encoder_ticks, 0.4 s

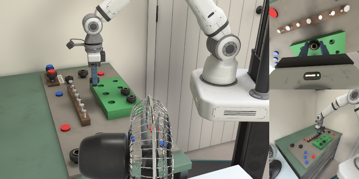R joints -14 31 99 1 50 3, 595 132 127, 1 1 -100, 18 -98 -1, 39. Torso joints 463. Camera 423 1285 658, 1 -89 -45, -100 -1 1
1892,2401,3169,2055,2612,2080,39,463

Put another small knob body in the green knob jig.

1945,2310,3359,2053,2516,1929,27,463
